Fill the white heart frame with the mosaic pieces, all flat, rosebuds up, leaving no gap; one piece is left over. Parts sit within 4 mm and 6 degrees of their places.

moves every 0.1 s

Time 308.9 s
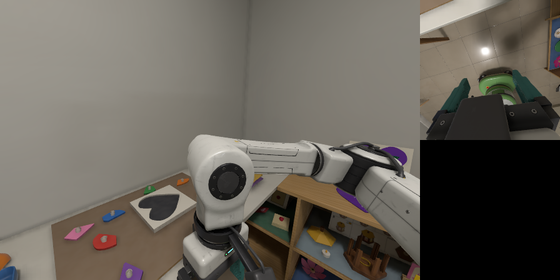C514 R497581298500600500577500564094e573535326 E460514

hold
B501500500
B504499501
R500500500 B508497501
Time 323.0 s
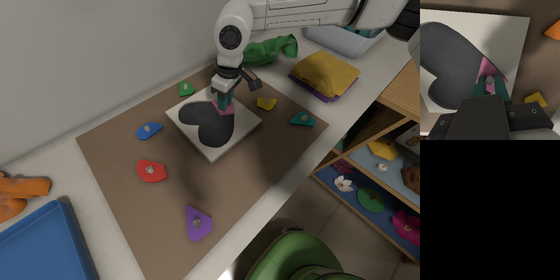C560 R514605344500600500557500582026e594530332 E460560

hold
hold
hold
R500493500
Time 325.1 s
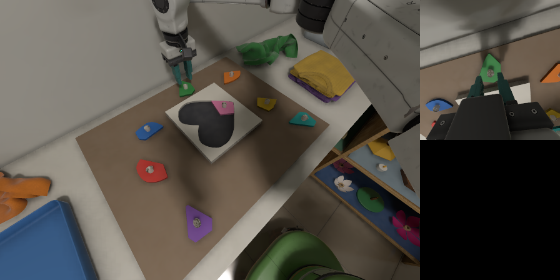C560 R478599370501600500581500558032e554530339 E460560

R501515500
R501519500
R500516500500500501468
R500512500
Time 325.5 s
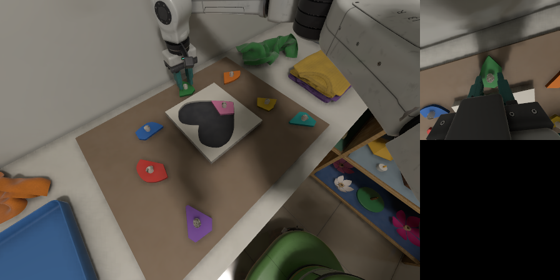C560 R478605370500600500581500558032e554534339 E460560

R500506500
R500503499
hold
hold
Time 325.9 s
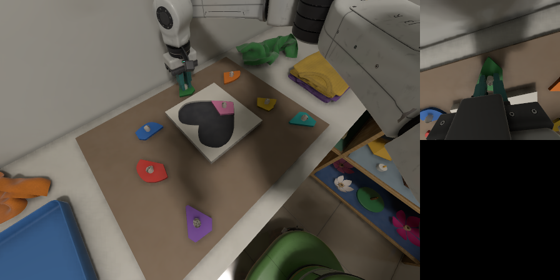C560 R478607370500600500581500558016e554535339 E460560

hold
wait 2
R501487499500501500500
R503475497500505500500
R507471492500517500500
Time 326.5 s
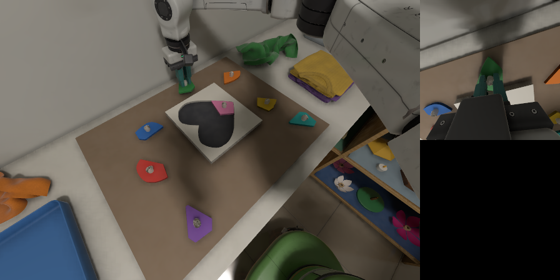C560 R479601369500600500585500553016e555532339 E460560

R511477487500530500500
R513484484500537500500
R515489483499538500500
R515494483499538500500e519499499
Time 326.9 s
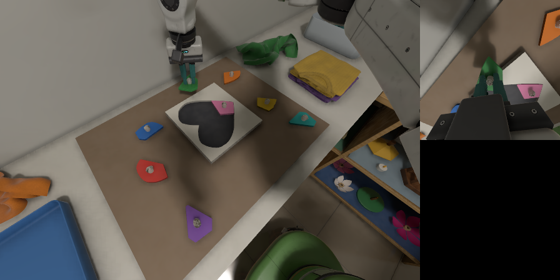C560 R485595362500600500600500505016e562526339 E460560

R515497484500539500500e517500499
R514499484500539500500e517497498
R513500484500538500500
R513500485500538500500
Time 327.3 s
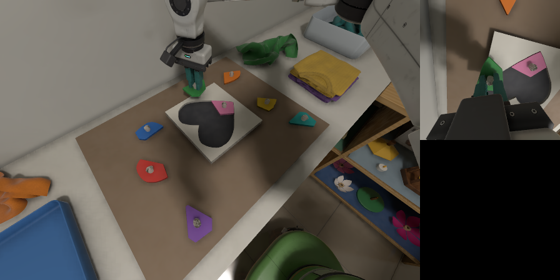C560 R490594356500600501588500452016e570526338 E460560

R512499485500539500500
R512500486499539500500
R512499486499538501500
R513499486500538501500
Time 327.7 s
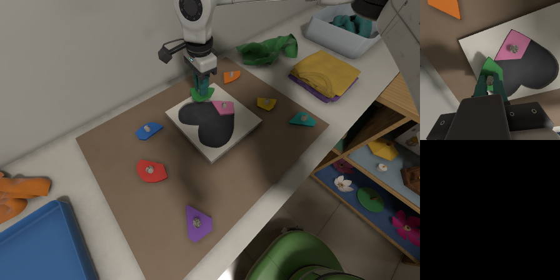C560 R495594350500600500549500413016e575524337 E460560

R513500485500538500500
R512500485500538500500
R512500486500539500500
R513499486500539500500
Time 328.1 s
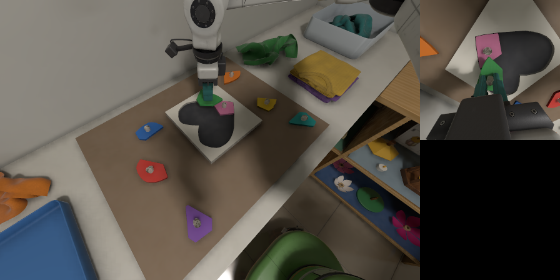C560 R501595344500600501496501400016e581522336 E460560

R513500485499539500500e514498496
R513500484499538500500e515499496
R514500484500538500500e513500496
R515500483500538500500e513497495
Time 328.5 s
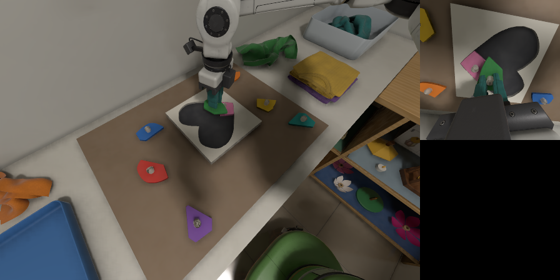C560 R506590335500600500445500417016e587517331 E460560

R516501482500538500500e515497494
R517503480500538500500
R517506479500536500500
R514513483499524500500
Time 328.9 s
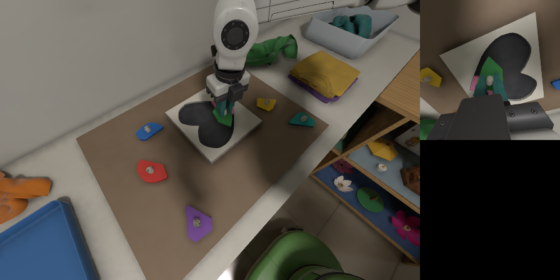C560 R513592327500600501411500455016e593515329 E460560

R509517489499511500500
R505512495
hold
R500500500
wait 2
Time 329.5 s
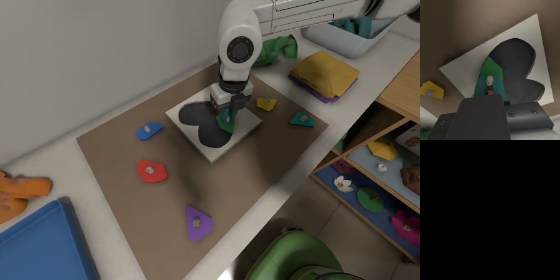C560 R515596325500600500409500459016e595518328 E460560

R500501500
R499503500500499500500
R499505500
R500506500
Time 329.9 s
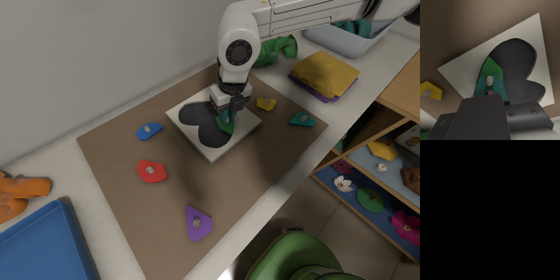C560 R515598325500600500409500458016e595519328 E460560

R500506500
R500505500
R500503500
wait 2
R500501500501500500516
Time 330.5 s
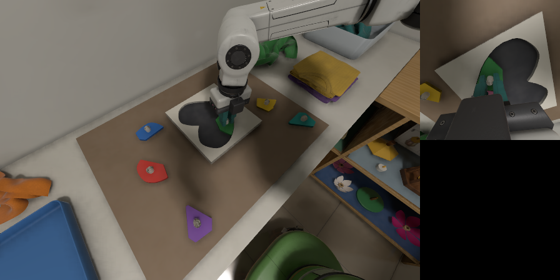C560 R515599325500600500409500458016e595520329 E460560

hold
hold
hold
hold
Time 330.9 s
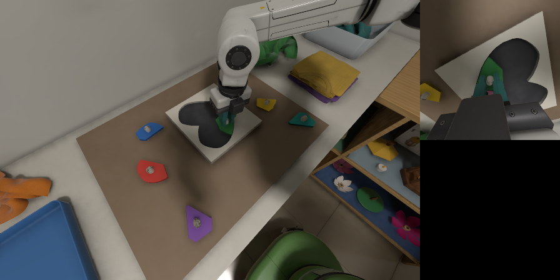C560 R515600325500600500409500458021e594520329 E460560

hold
hold
hold
R500493499
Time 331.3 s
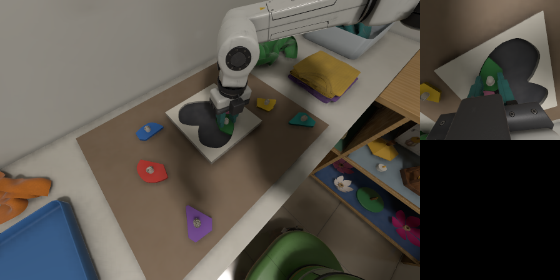C560 R515600325500600501409500458032e594520329 E460560

R498481498
R489475492500495500500
R475478481499487500500
R463485473500478500500
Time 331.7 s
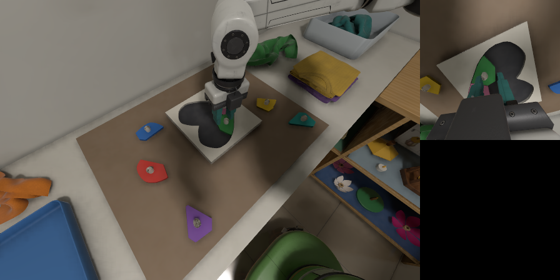C560 R510592321500600500413500451032e590515330 E460560

R459493470500473500500
R457498469500469500500
R457500468500467500500
R457500468500466500500
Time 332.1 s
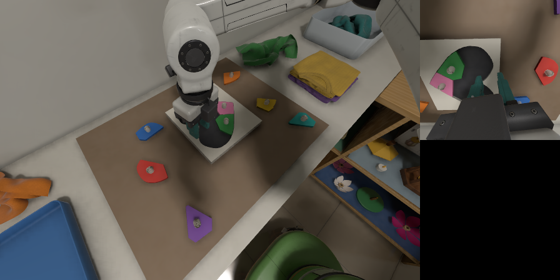C560 R492590309500600500441500419032e569515335 E460560

R457500469500466500500
R457499469500467500500
R457499468500469500500
R459501469500472500500
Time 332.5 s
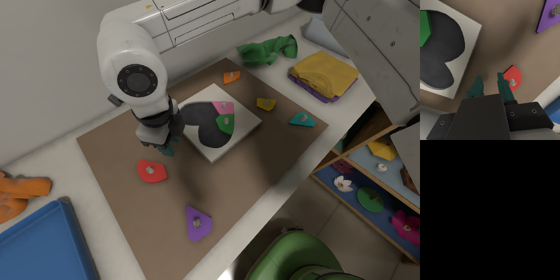C560 R475590296500600500485501401032e545516335 E460560

R461503471500477500500
R469507477500484500500
R480512485500492501500
R491512494
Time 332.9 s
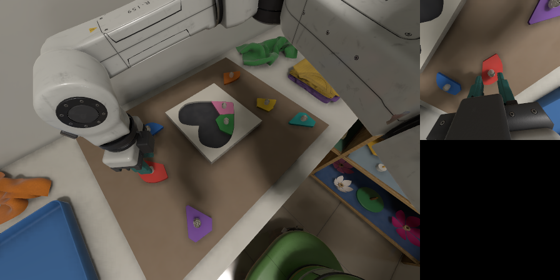C560 R462593286500600501509501400032e528519332 E460560

R497506498
hold
hold
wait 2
R500500500
